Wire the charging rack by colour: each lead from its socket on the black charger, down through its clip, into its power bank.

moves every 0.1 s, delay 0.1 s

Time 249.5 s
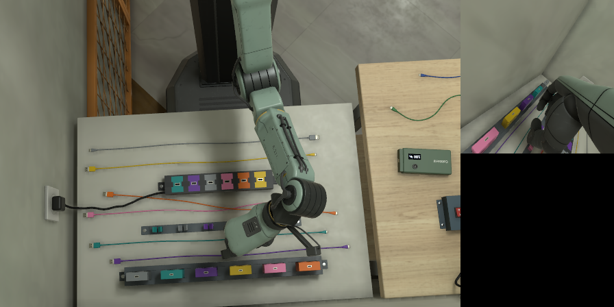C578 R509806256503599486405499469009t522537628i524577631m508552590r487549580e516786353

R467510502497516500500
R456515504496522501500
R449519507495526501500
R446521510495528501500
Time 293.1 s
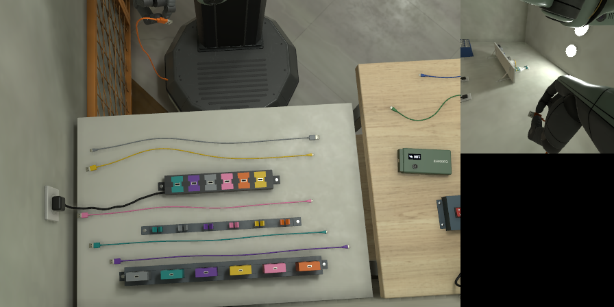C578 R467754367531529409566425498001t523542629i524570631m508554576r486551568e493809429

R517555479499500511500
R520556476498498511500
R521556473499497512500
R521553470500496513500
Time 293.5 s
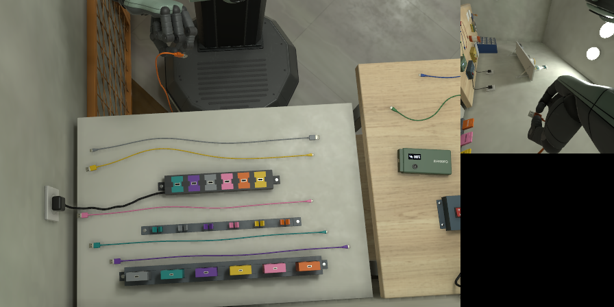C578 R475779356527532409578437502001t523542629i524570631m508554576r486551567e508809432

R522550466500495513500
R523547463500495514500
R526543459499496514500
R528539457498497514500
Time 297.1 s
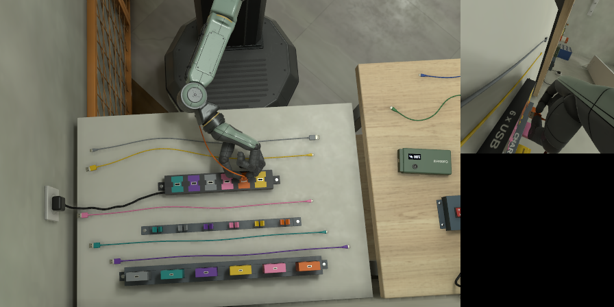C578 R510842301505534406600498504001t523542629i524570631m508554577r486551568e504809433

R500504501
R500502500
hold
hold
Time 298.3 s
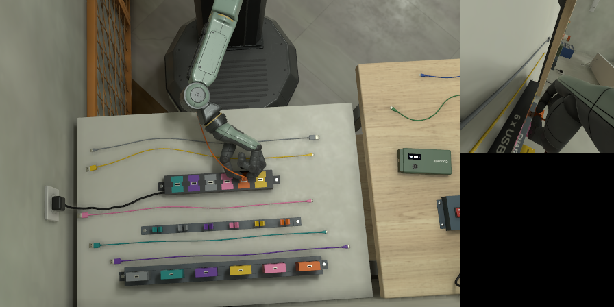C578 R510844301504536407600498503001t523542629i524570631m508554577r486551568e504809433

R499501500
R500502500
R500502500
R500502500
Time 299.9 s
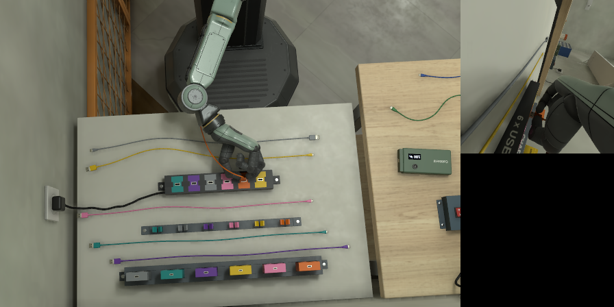C578 R510846301506537407600492503001t522542629i524571631m508554576r486551568e504809431

R503501500499500511500t501506497i501494497
R503500500500500510500t501505498i501495498
hold
R500500500500500498500
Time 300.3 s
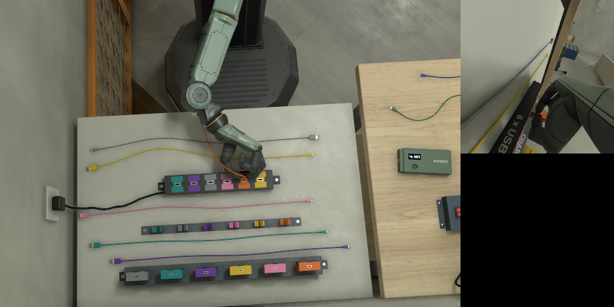C578 R510846301501537407600504503001t522542629i525570631m508554576r486551568e504809433

R498501500500500494500
R498501499500500495500m500500501
Ri500495497
Rt501506497i501494497
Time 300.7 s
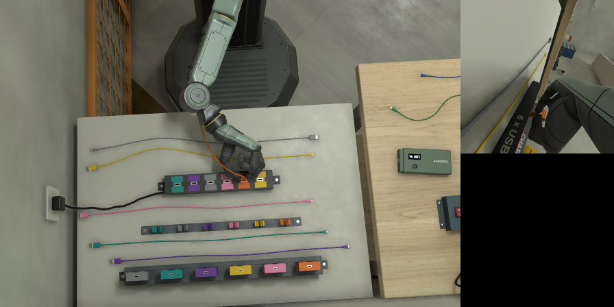C578 R510846301504537407600498503001t522542629i525570631m508554576r486551568e504809432

R501500500m500500499
Rt501505498i501495498
R500500500
hold
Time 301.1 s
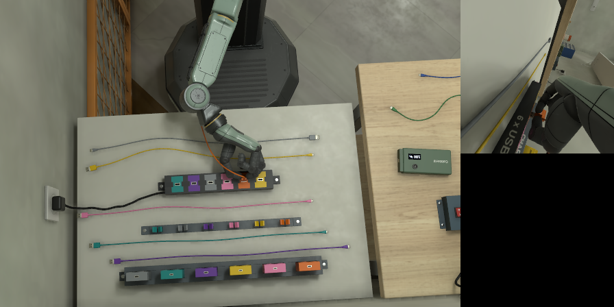C578 R510846301504537407600498503001t522542629i525570631m508554576r486551568e504809432

R500500500500500498500t501508496i501493496m500500501r500500501
R499501500500500496500t501510495i501491495
R499501500500500496500r500500499
R499501500500500496500r500500499
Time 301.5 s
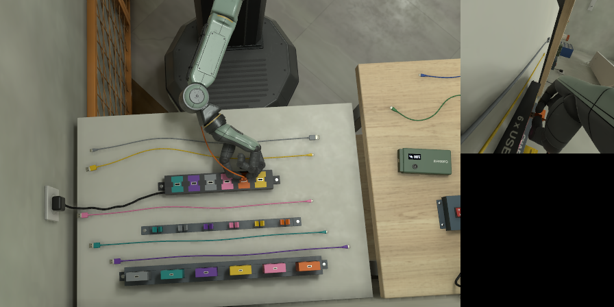C578 R510846301505537407600495503001t521542629i524570631m508554577r486551569e504809432

R500501499500500501500t502512494i502489494m500500499
R502501500500500509500t502510495i502491495
R502502500500500511500t502512494i502489494
R501501500500500507500t503514493i503487493
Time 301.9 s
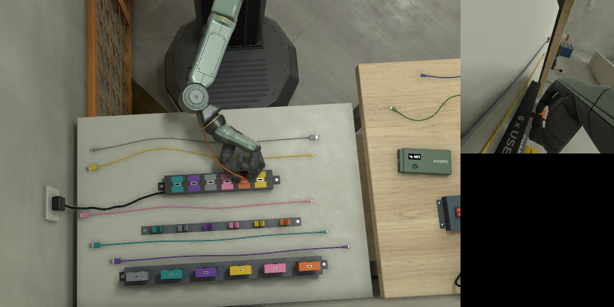C578 R510846302503537407600501503001t521542629i524570631m508554576r486551568e504809433

R500501500500500501500t503515492i503485492
R499501499500500495500t503517491i503484490
R498502499500500494500t503519490i503482489
Rt504520489i504481488
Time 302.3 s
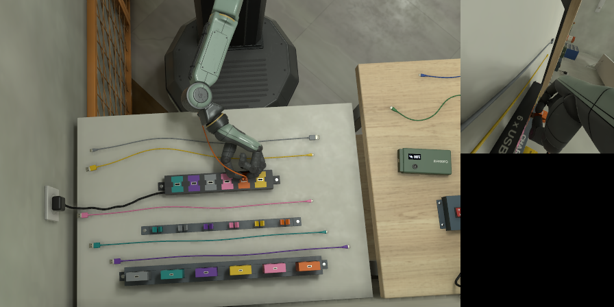C578 R510846301503537407600500503000t521542629i524570631m508554576r486551568e504809432

hold
hold
hold
R499501500500500497500
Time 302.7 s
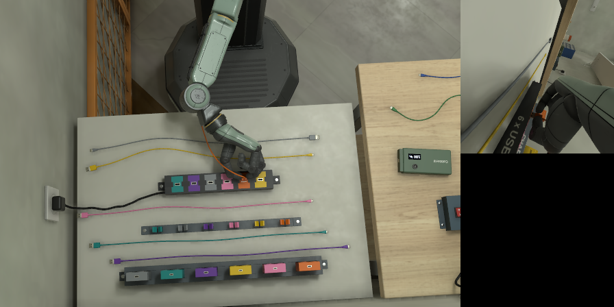C578 R510846301504537407600498503000t521543629i524570631m508554576r486551568e504809432

R498501500501500495500
R498501500501499496500
R499501499500500498500
R500501499500500504500
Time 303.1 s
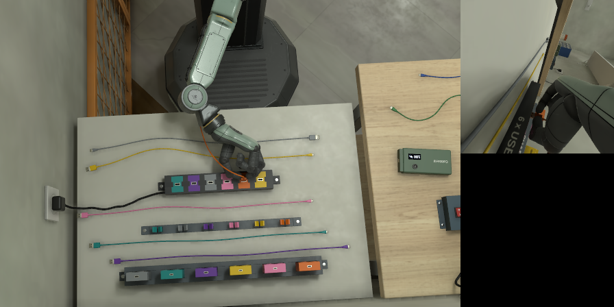C578 R510846302506537407600493504000t521543629i524570631m508554576r486551568e504809431

R501501500499500510500
R501501500499500509500
R501501500500500505500
R500501500500500499500
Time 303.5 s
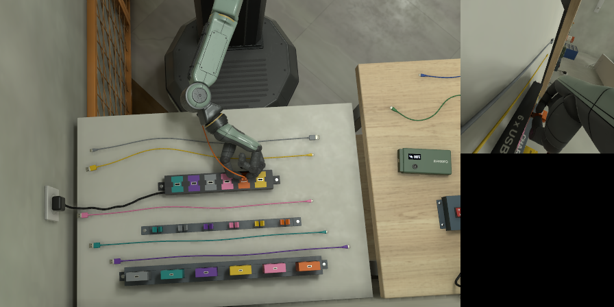C578 R510846302502537407600504504000t521542629i524570631m508554576r486551568e504809433

R498501500500500494500
R498501499500500495500
hold
hold
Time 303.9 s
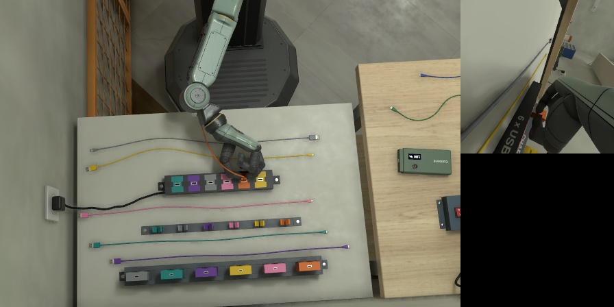C578 R510846302504537407600498503000t521542629i524570631m508554576r486551568e504809432

hold
hold
hold
hold
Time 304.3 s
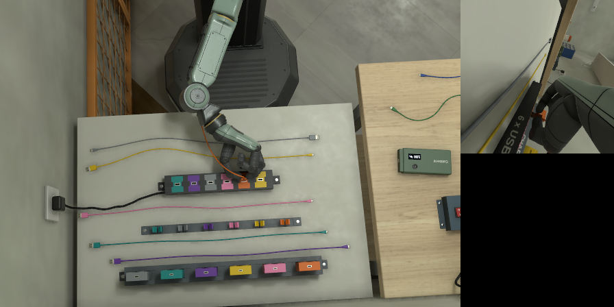C578 R510846302504537407600498503000t521542629i524570631m508554576r486551568e504809432

R499501500501500497500
R498501500501500494500
R498501499500500494500
hold
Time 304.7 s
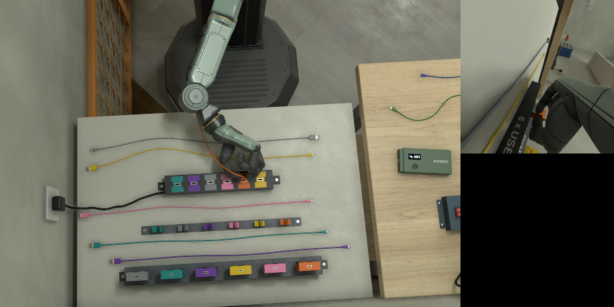C578 R510846302506537407600493503000t521543629i524570631m508554576r486551568e504809431

R501501500500500505500
R502501500500500512500
R502501500499500512500
hold
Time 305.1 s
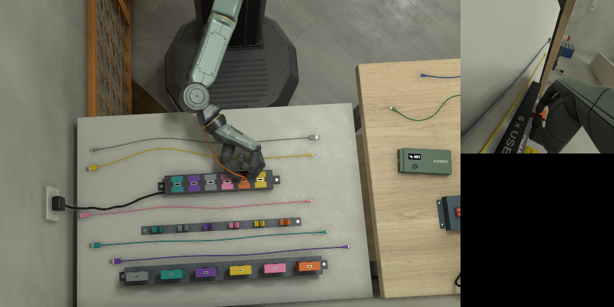C578 R510846302502537407600503503000t521542630i524570631m508554576r486551568e504809433

R499501500500500498500
R498501500501500493500t503517491i503484491r500501499
R498501499501500494500t502513493i502487493m500501499
Rt503515492i503486492
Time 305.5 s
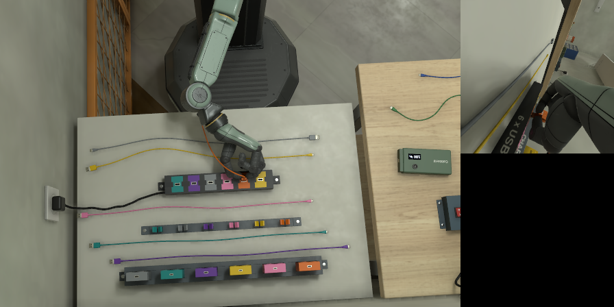C578 R510846302504538407600499503001t521542630i524570631m508554576r486552567e504809432

Rt503517491i503484491
R500500500t503519490i504482490
Rt503520488i504481488m500500501
Rt503519489i504482489
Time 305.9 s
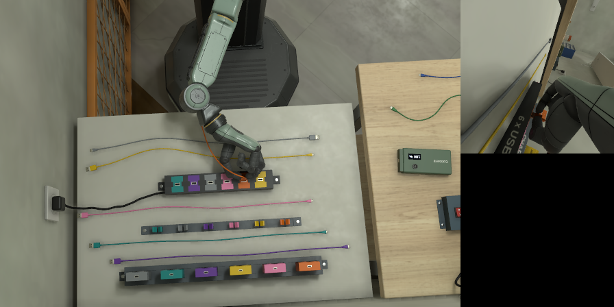C578 R510846302504538407600498503001t521543630i524570632m508555575r486552567e504809432

R499501500500500497500t503515492i503486492m501500500
R498501500500500494500t502511494i502489494
R498501500500500494500m500500499
R499501499t502513493i502487493
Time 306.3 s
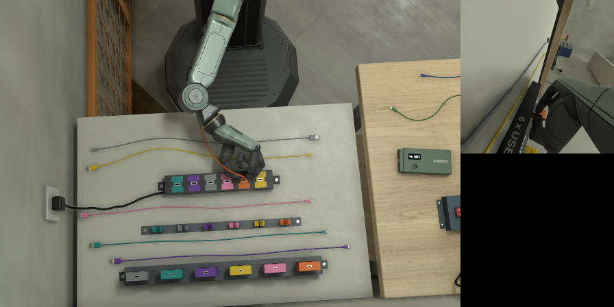C578 R510846302506537407600492503001t521543629i524571632m509555575r486552567e504809431

R501502499500500505500t503515492i503485492
R502502500499499513500t503517491i503483491m500500501
R502501500499500512500t504519489i504482489
R501501500500500506500t503521488i504480488r500499501
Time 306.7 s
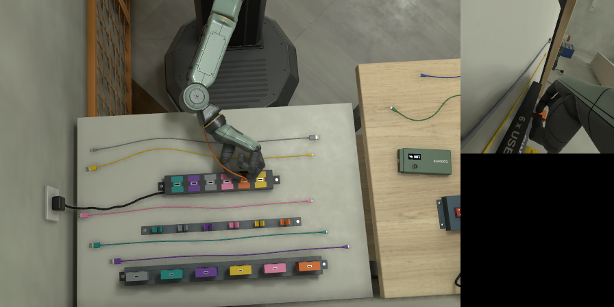C578 R510847302502537407600503504001t521543630i524571632m508555575r486552567e504809433

R499501500500500498500
R498501499500500493500t504519489i504482489
R498501499500500494500t504520488i504480487
hold
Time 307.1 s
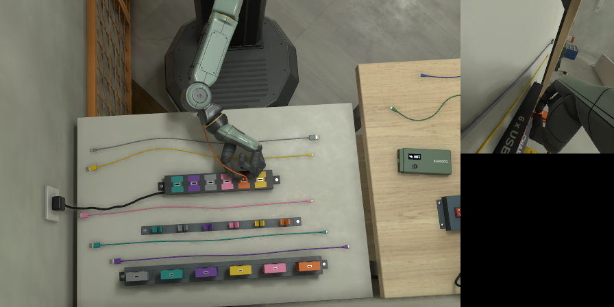C578 R510847302504537407600498503001t521543630i524571632m508555576r486551568e504809432

hold
hold
hold
hold
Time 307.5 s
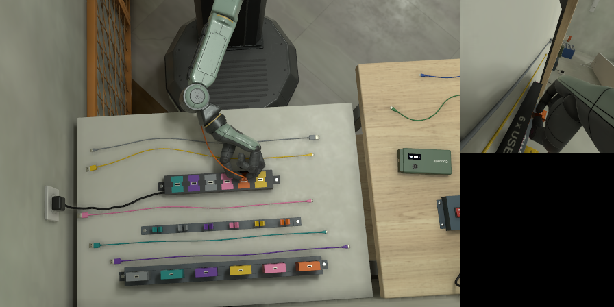C578 R510847302504537407600498504001t521543630i524571632m508555576r486551568e504809432

hold
hold
Rt503516490i503484490m500499502r500499502
R500500500t502505495i501494495m500499506r500499506
